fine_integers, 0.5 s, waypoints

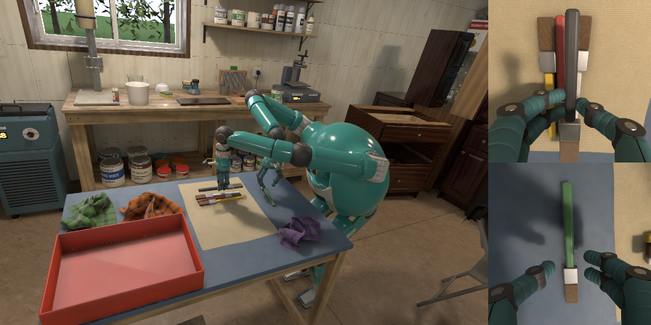R 417 -13 57, 1 -1 -100, 99 -15 1, 33, tips 0 -26 146, 12 25 147, -12 25 147. L 633 -51 61, -1 0 -100, -8 -100 0, 10, tips 0 15 146, 12 -13 146, -12 -12 147. Base. Camera 1026 844 689, -43 -78 -46, -90 43 11
41741,-1313,5727,23774,20360,-30,3348,0,-2578,14583,1151,2467,14690,-1152,2494,14668,63349,-5076,6101,-31346,1291,182,950,0,1452,14572,1151,-1262,14621,-1152,-1155,14688,0,0,0

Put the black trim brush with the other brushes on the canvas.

41741,-1313,5127,23761,20383,-9,3366,0,-2545,14578,1151,2437,14682,-1151,2464,14660,63349,-5076,5701,-31364,1309,160,0,0,449,14171,1152,-666,14419,-1152,-319,14365,8,-5,-1
